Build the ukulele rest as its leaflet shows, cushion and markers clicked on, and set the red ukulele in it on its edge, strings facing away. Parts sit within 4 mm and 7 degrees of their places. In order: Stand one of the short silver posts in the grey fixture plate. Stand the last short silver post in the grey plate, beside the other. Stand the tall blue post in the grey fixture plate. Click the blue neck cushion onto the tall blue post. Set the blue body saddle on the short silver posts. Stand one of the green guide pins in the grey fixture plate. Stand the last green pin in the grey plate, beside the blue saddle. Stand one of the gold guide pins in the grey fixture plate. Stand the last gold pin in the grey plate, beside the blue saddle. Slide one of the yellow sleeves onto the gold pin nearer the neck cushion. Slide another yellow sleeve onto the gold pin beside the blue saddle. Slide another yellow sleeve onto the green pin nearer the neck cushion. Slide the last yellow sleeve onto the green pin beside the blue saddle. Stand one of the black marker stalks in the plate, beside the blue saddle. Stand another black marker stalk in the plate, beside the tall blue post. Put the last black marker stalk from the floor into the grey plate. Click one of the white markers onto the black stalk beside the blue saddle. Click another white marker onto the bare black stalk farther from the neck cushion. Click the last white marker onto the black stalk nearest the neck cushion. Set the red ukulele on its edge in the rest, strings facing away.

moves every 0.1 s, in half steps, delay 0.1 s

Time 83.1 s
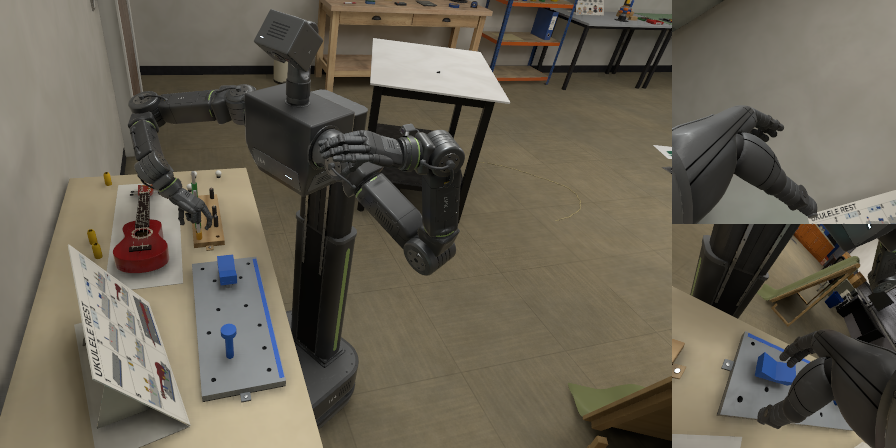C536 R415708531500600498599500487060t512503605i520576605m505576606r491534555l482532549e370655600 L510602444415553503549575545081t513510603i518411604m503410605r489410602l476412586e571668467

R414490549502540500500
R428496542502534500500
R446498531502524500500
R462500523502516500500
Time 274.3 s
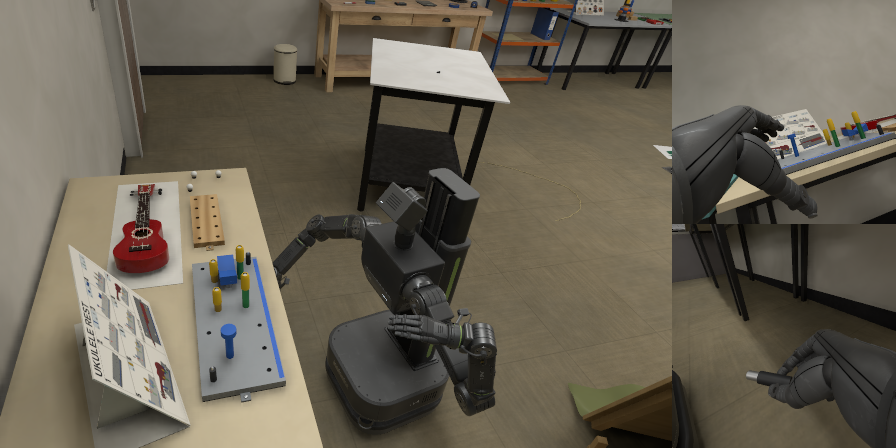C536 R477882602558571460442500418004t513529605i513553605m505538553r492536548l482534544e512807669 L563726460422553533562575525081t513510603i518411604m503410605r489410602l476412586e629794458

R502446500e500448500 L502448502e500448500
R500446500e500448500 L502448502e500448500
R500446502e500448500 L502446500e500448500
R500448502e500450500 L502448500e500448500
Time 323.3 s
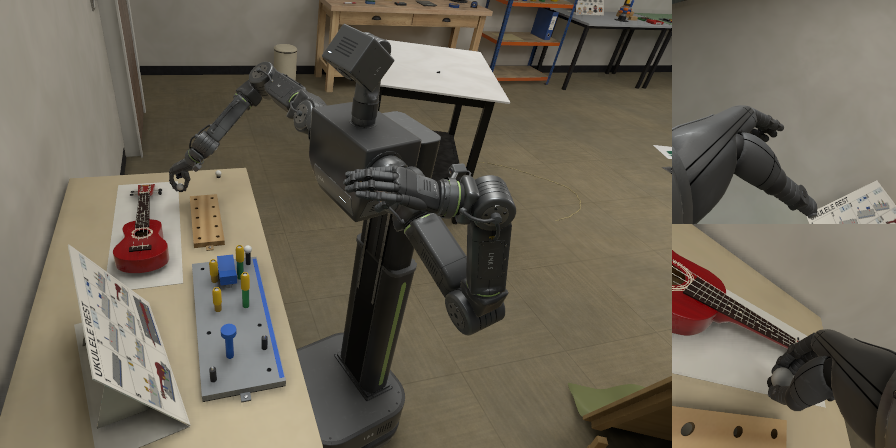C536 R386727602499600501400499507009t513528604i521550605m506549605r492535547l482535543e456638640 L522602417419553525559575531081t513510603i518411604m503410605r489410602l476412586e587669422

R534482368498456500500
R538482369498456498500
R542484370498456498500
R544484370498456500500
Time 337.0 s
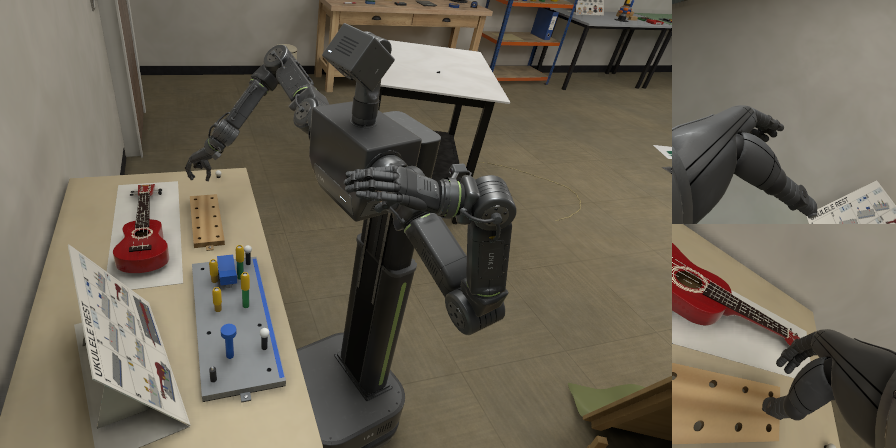C536 R402716609500600500401500517039t512513605i520565605m506565605r491534556l482533550e468624644 L522602417419553525559575531081t513510603i518411604m503410605r489410602l476412586e587669423

R494520632502544500500
R496522632502544500500
R501524631502544500500
R503528629502542502500
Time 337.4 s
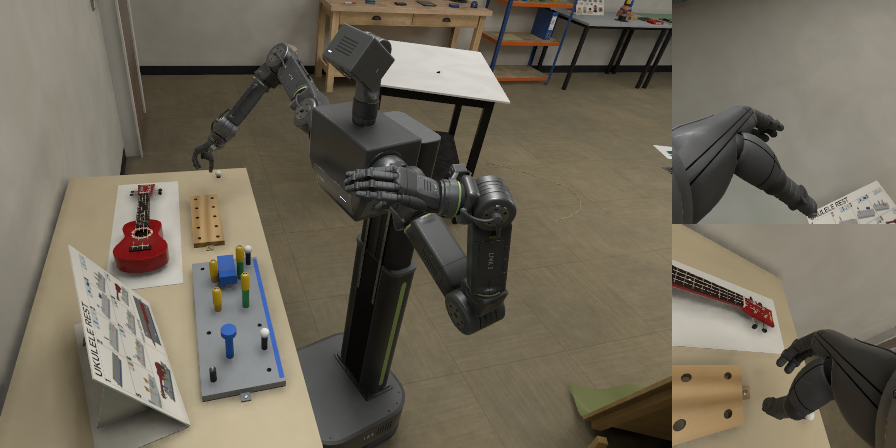C536 R401720633501600500410500543039t512513605i520565605m506565605r491534556l482533550e470623645 L522602417419553525559575531081t513510603i518411604m503410605r489410602l476412586e587669423

R505532630502542500500
R507534628502540500500
R509540623502540500500
R510544615502536500500
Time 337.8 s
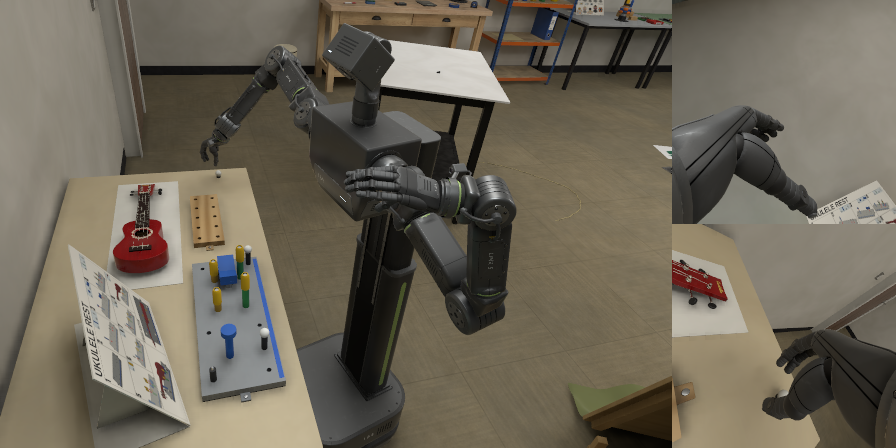C536 R401726656500600500423500564039t512513605i520565605m506565605r491534556l482533550e469625645 L522602417419553525559575531081t513510603i518411604m503410605r489410602l476412586e587669423

R510550596502530500500
R508550575502524500500
R506546548502516500500
R505538526
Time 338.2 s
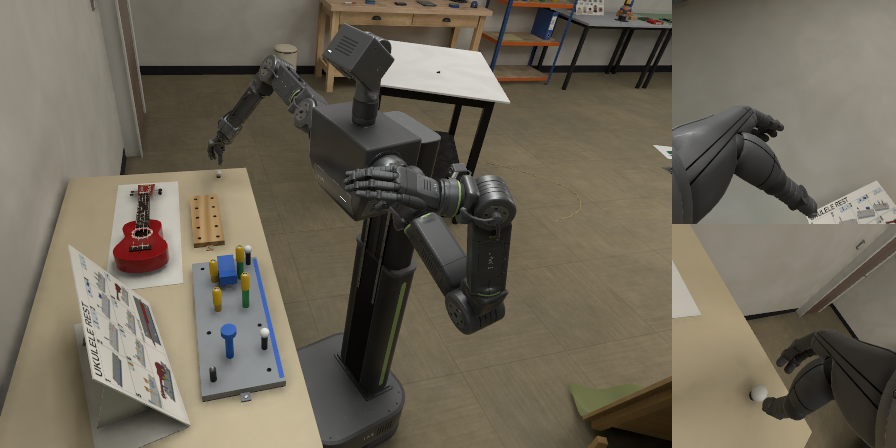C536 R403735673500600500436500577039t512513605i520565605m506565605r491534556l482533550e464632644 L522602417419553525559575531081t513510603i518411604m503410605r489410602l476412586e587669423

R502524509502504500500
hold
hold
hold
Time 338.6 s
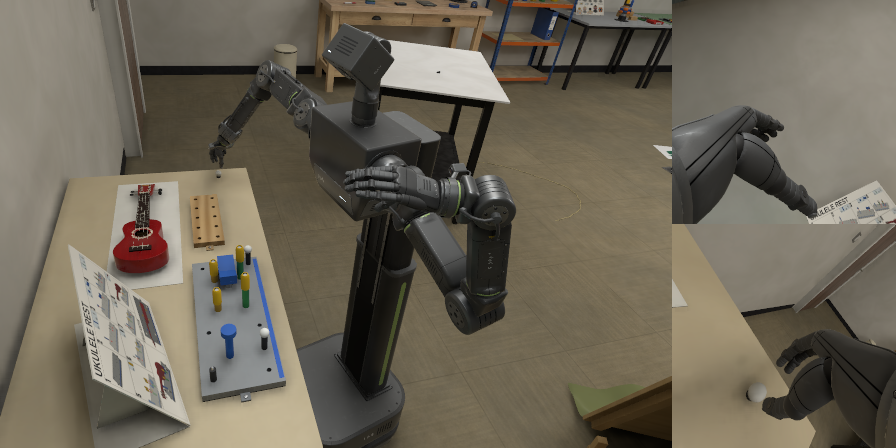C536 R403739675500600501438499579039t512513605i520565605m506565605r491534556l482533550e462636643 L522602417419553525559575531081t513510603i518411604m503410605r489410602l476412586e587669423

hold
hold
hold
R503500497
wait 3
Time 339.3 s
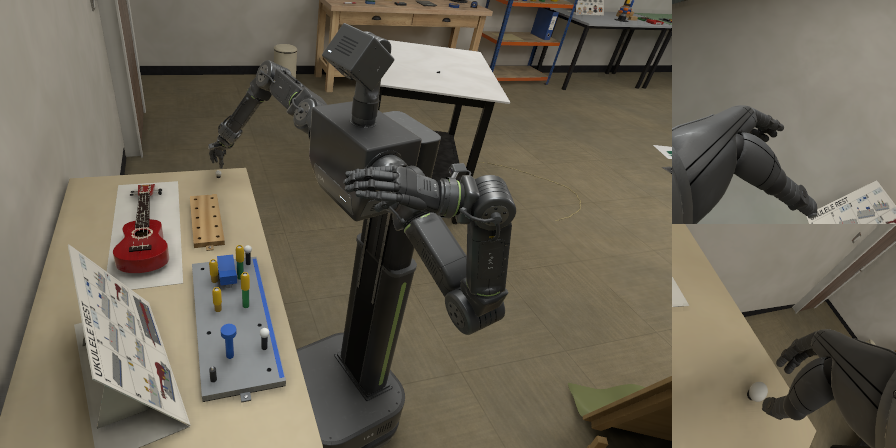C536 R403739674500600501438499579039t512513605i520565605m506565605r491534556l482533550e462636643 L522602417419553525559575531081t513510603i518411604m503410605r489410602l476412586e587669423

R502516498498500500500
R503532497496500501500
R503548495
R502552498
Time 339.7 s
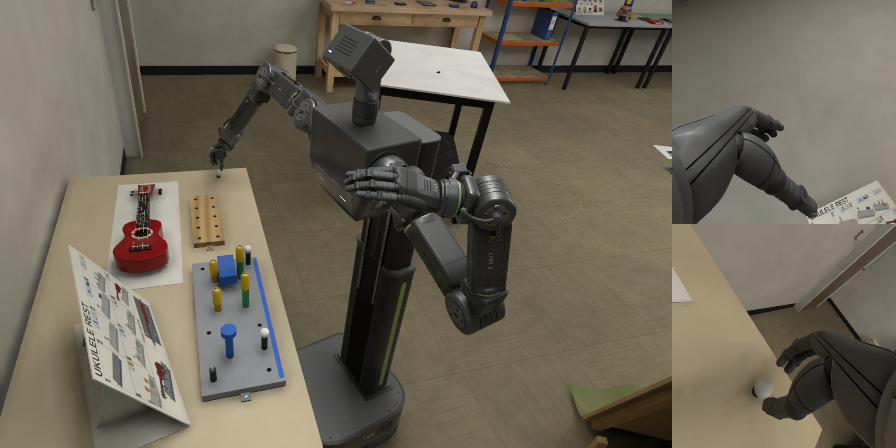C536 R404742674500600500438500579039t512513605i520565605m506565605r491534556l482533550e461638642 L522602417419553525559575531081t513510603i518411604m503410605r489410602l476412586e587669423

R500546498
R502534498
R500520498
R502508500
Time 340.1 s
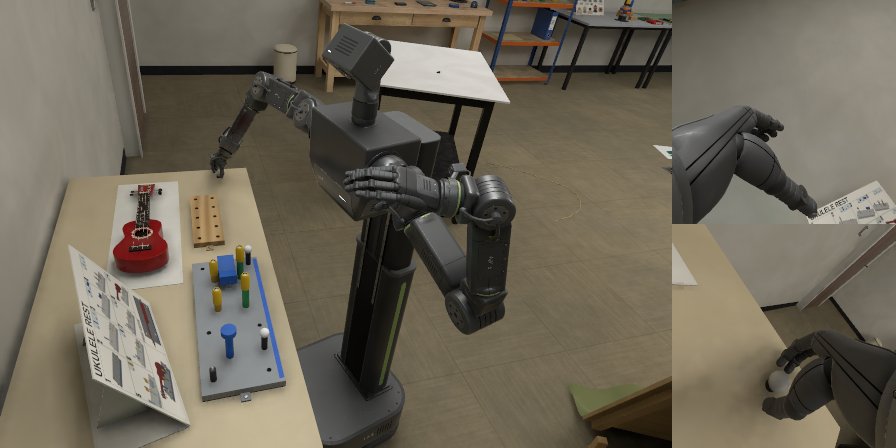C536 R403750674500600499438501579039t512513605i520565605m506565605r491534556l482533550e457644640 L522602417419553525559575531081t513510603i518411604m503410605r489410602l476412586e587669423

hold
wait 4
R502498502
hold
hold
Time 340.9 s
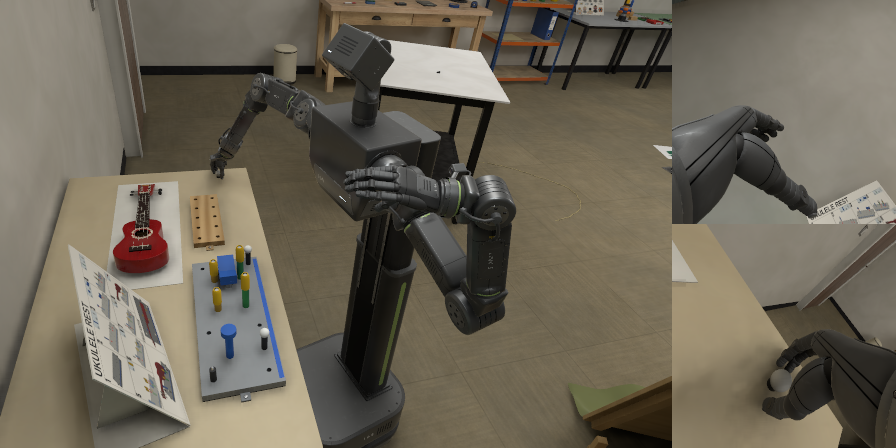C536 R404751674500600499438500579039t512513605i520565605m506565605r491534556l482533550e457645640 L522602417419553525559575531081t513510603i518411604m503410605r489410602l476412586e587669423

R502498500
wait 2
Rt500506500i500495500m500495500
hold
Ri500495500m500495500
Rt500505500i500495500m500495500
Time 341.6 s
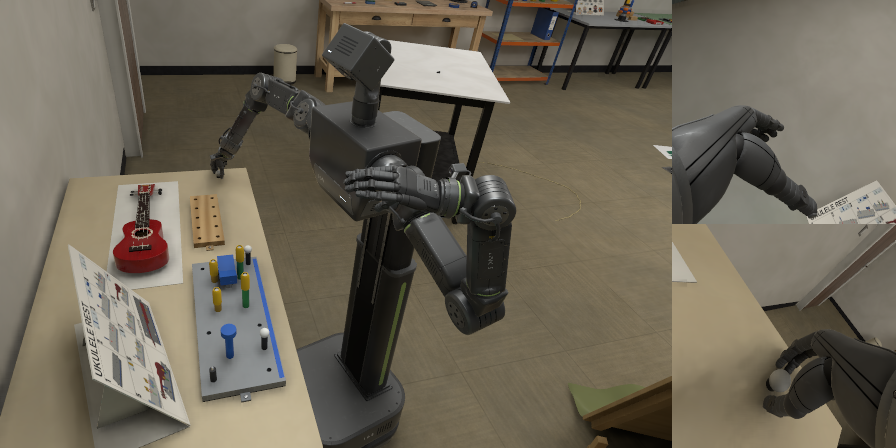C536 R404751674500600499438500579032t513517605i520562605m506562605r491534556l482533550e457645640 L522602417419553525559575531081t513510603i518411604m503410605r489410602l476412586e587669423

Rt500504500i500495500m500495500
Rt500504500i500495500m500495500
Rt500505500i500495500m500495500
Rt500505500i500495500m500495500
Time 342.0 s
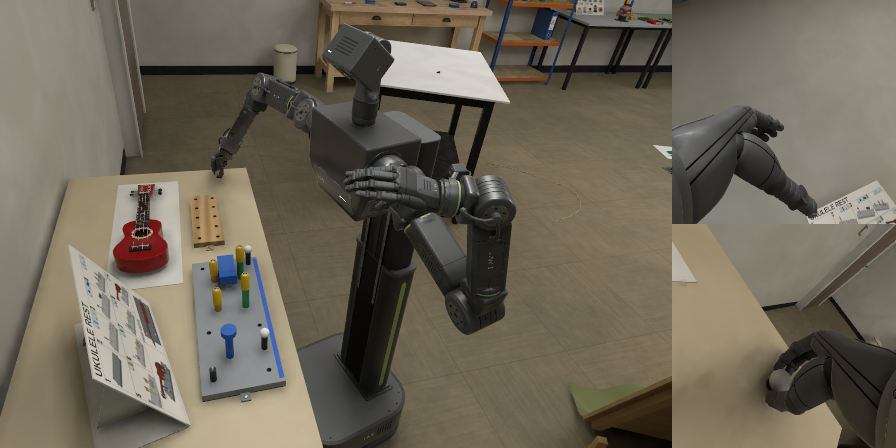C536 R404751674500600499438500579022t513522605i520556605m506556605r491534556l482533550e457645640 L522602417419553525559575531081t513510603i518411604m503410605r489410602l476412586e587669423

Rt500505500i500495500m500495500
Rt500500499i499499500m500495500
Rt500505499i499497499m500498499
Rt501513496i499494498m499496498r501500498l501500498
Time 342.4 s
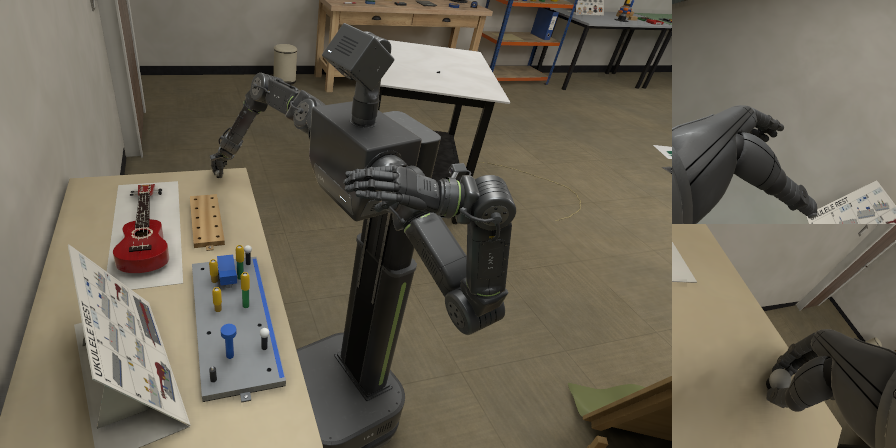C536 R404751674500600499438500579015t513524605i521552606m506551606r491534556l482533550e457645640 L522602417419553525559575531081t513510603i518411604m503410605r489410602l476412586e587669423

Rt502520494i499491497m499494496
Rt502518494r500500497
R501488496i498491497m500493497l501500498
R500470492500498500500i498490497r500500498
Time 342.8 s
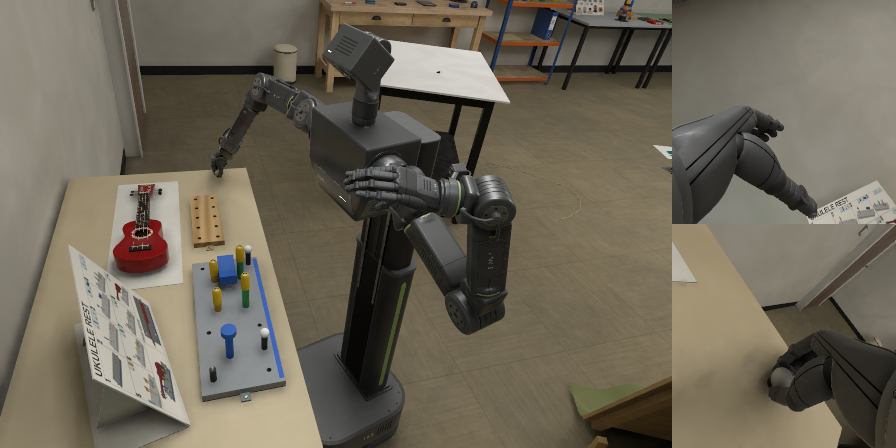C536 R404751674500600499438500579011t512528604i521552605m505550605r492534554l483533549e457645640 L522602417419553525559575531081t513510603i518411604m503410605r489410602l476412586e587669423

R494454470500492500500r500500498l500500498
R488446440500484500500r500500498l500500498
R483448408500476500500
R479454389500470500500t502517494i498489496m500492496r500500498l500500498
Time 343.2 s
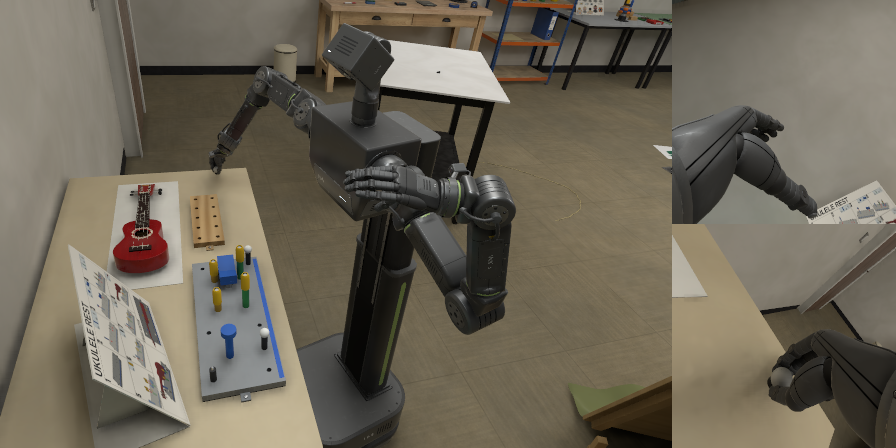C536 R403744669500600500435500576010t512528604i521552605m505550605r492534551l482533546e460639642 L522602417419553525559575531081t513510603i518411604m503410605r489410602l476412586e587669423

R475460376498468500500r500500498
R477466370498466500500l500501498
R479472367498466500500r500501498
R482476365498464500500
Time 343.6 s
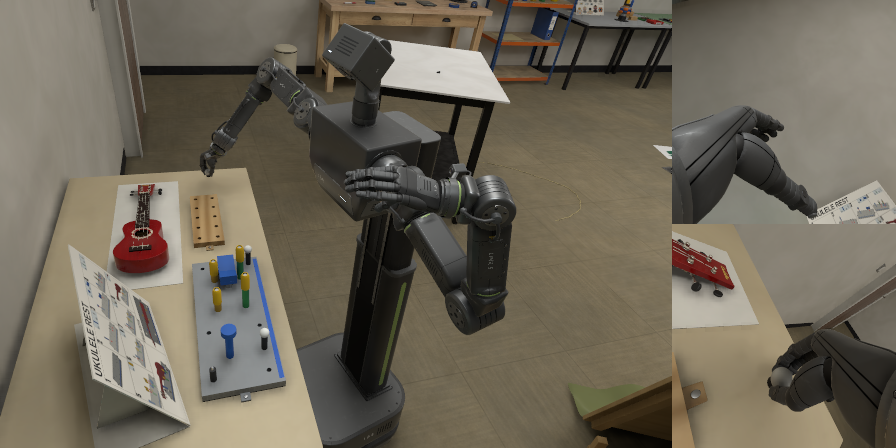C536 R399737649500600500422500563010t512528604i521551605m506550604r492534549l482533544e462634643 L522602417419553525559575531081t513510603i518411604m503410605r489410602l476412586e587669423

R484478366498464500500
R488478366500464502500
R490480367500464502500
R492482367498464500500
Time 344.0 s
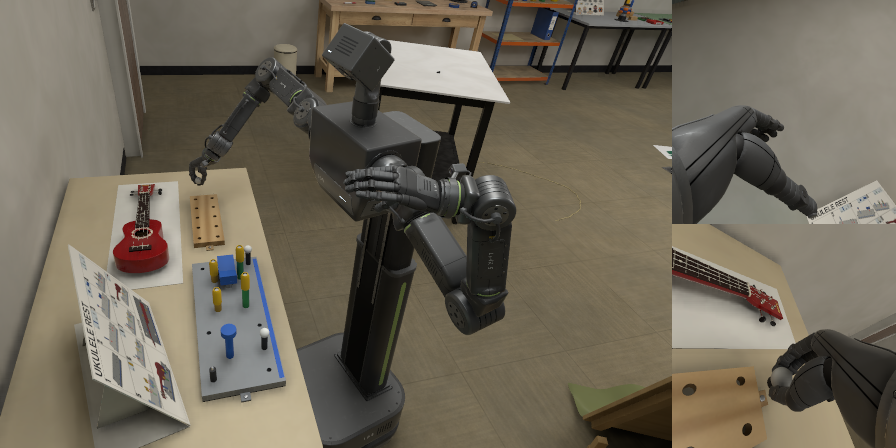C536 R396733625500600500411500545010t512528604i521551605m506550604r492534548l482534544e461635642 L522602417419553525559575531081t513510603i518411604m503410605r489410602l476412586e587669423

R496484366498464500500
R498484367498464500500
R500484365500464500500
R502486365500464500500
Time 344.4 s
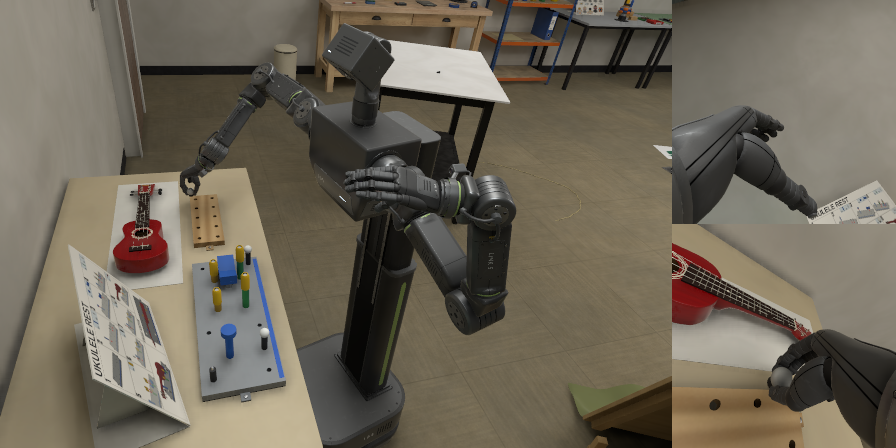C536 R394730601500600500403500524010t512528604i521551605m506550604r492534548l482534544e457639640 L522602417419553525559575531081t513510603i518411604m503410605r489410602l476412586e587669423

R506486366498464500500
R510486367498464502500
R512488368498464502500
R514488366500464502500e455546454
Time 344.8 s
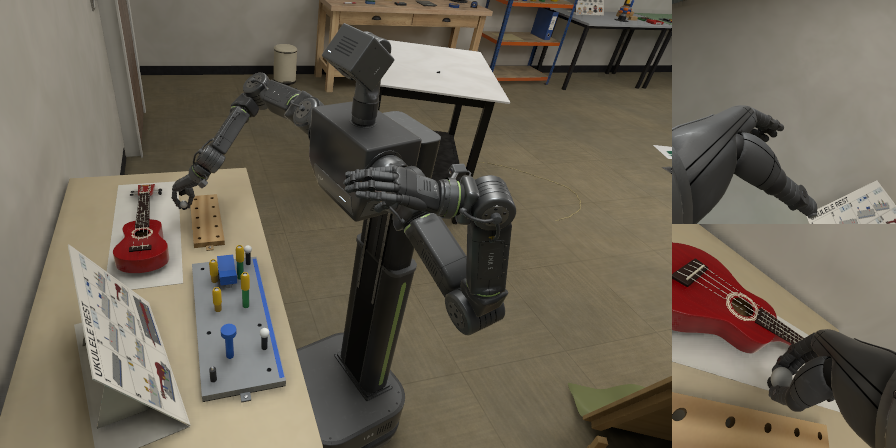C536 R395727577500600500400500502010t512528604i521551605m506550604r492534548l482534544e451647635 L522602417419553525559575531081t513510603i518411604m503410605r489410602l476412586e587669423

R516488366500464500500
R520488367500462500500
R524490368498462500500
R526490369498464500500
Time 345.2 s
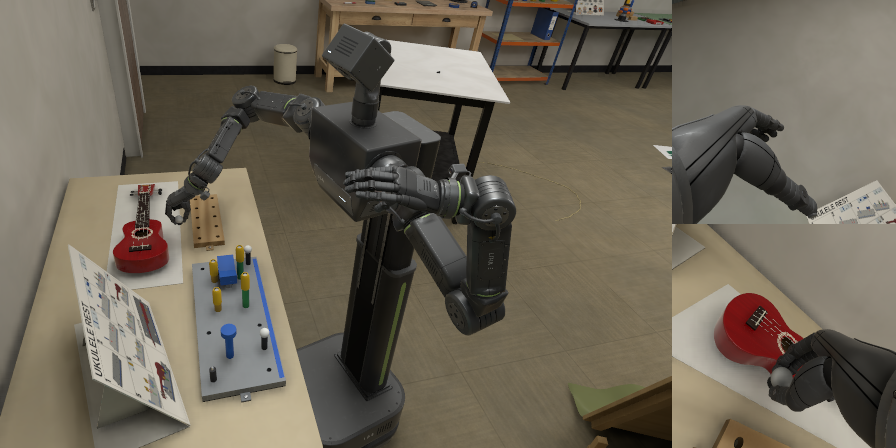C536 R398726553500600500402500480010t512528604i521551605m506550604r492534548l482534544e443655626 L522602417419553525559575531081t513510603i518411604m503410605r489410602l476412586e587669423

R530492369498464500500
R532492372500464500500e458534419
R533492372498462502500e461528414
R535492373498462502500
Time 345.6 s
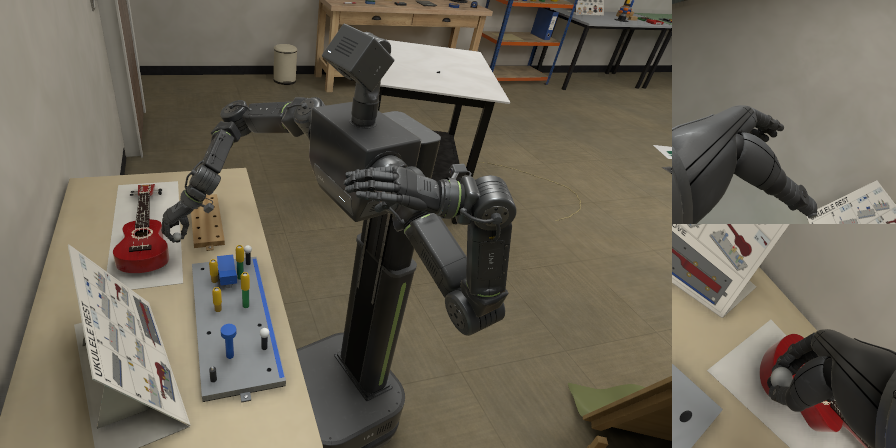C536 R403724530500600500409500459010t512528604i521551605m506550604r492534548l482534544e435663613 L522602417419553525559575531081t513510603i518411604m503410605r489410602l476412586e587669423

R540494371498464500500
R544494372500464500500t503517494i497489496m499493497r500501499l500501499
R545494375500464500500
R547494375498464502500e483514398
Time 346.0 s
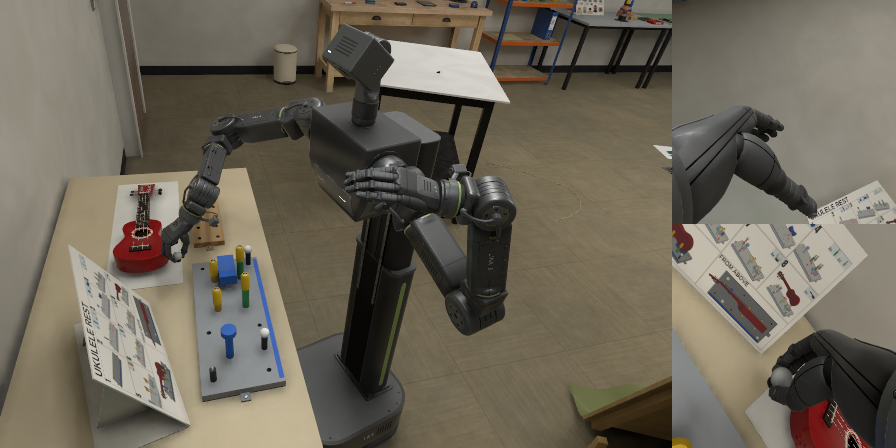C536 R409723507500600500421500439010t512528604i521551605m506550604r492535548l482534543e430668597 L522602417419553525559575531081t513510603i518411604m503410605r489410602l476412586e587669423

R549496376498464502500e488510395
R553496378498464502500e492506394
R555496379498464500500
R556498381498464500500
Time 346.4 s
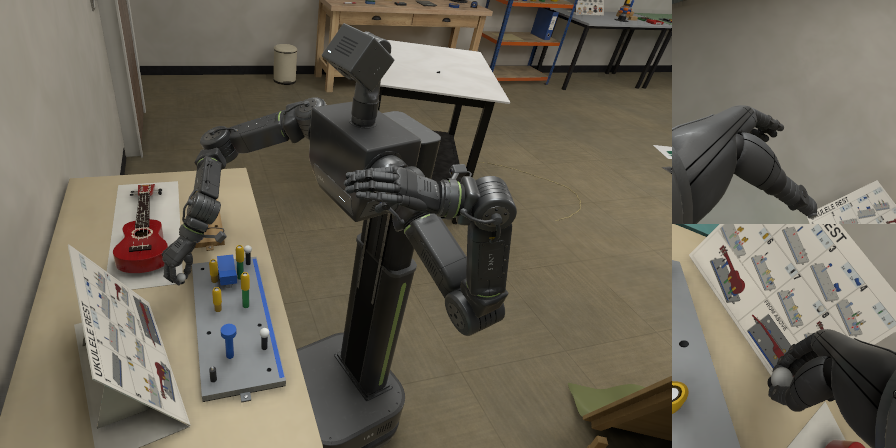C536 R418723484500600500436500423010t513528604i520551605m505550604r492535547l482535543e427670578 L522602417419553525559575531081t513510603i518411604m503410605r489410602l476412586e587669423

R558498382498464500500
R562500382498466500500
R564500383498466502500e528496389
R565502385498466502500e534492389
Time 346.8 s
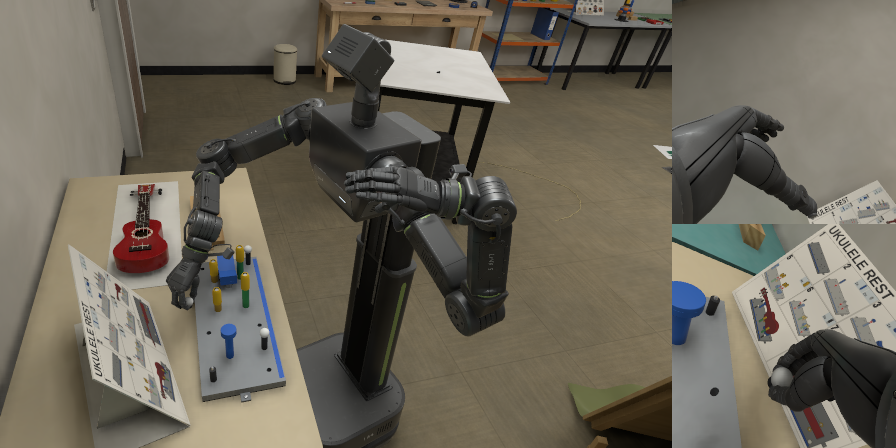C536 R428723463500600500455500411010t513528604i520551605m505550604r492535547l482535543e430671559 L522602417419553525559575531081t513510603i518411604m503410605r489410602l476412586e587669423

R567504388498466502500
R566506391498468500500
R562508401498470500500
R555512416498474500500
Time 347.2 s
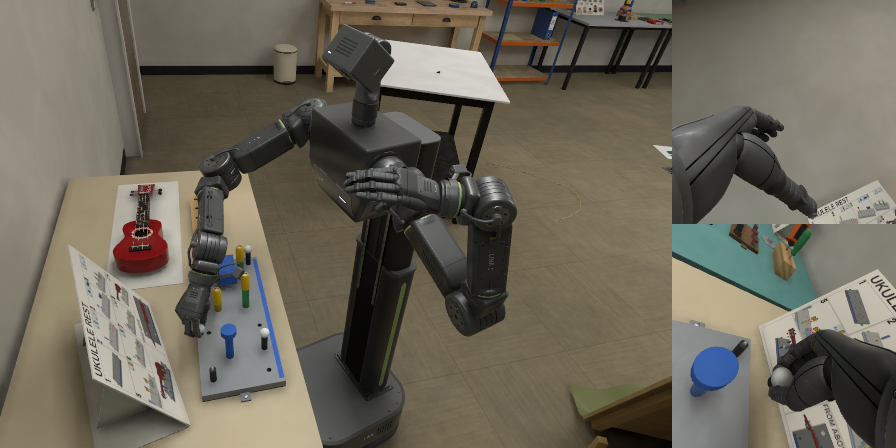C536 R440724442500600500474500403010t513528604i520551605m505550604r492535547l482535543e437670539 L522602417419553525559575531081t513510603i518411604m503410605r489410602l476412586e587669423

R542516437498480502500
R528522463498488502500
R514520483
hold
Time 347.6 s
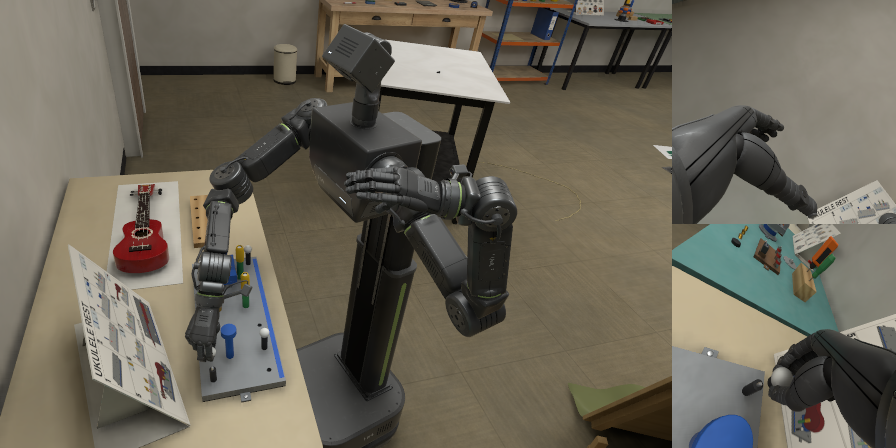C536 R448727429500600500487500401010t513528604i520551605m505550604r492535547l482535543e446670526 L522602417419553525559575531081t513510603i518411604m503410605r489410602l476412586e587668422

hold
hold
hold
hold
hold
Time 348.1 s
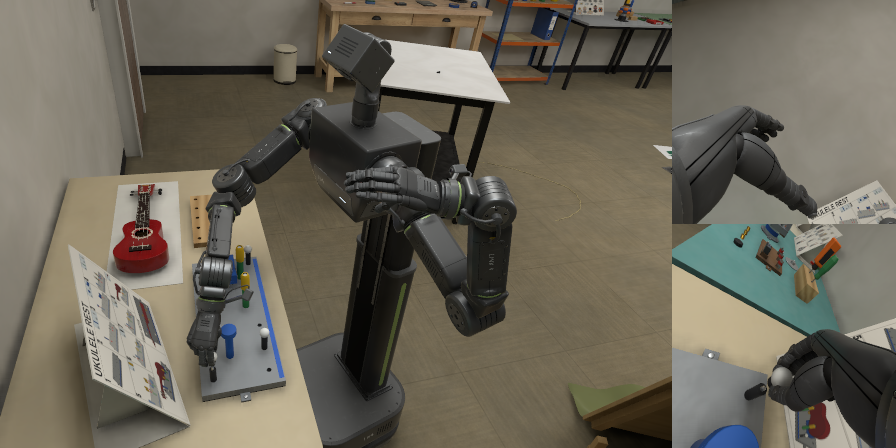C536 R449728428500600500488500401010t513528604i520551605m505550604r492535547l482535543e448671525 L522602417419553525559575531081t513510603i518411604m503410605r489410602l476412586e587668423

hold
R501498504t501517494r499501500
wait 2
R501500504
R501504504
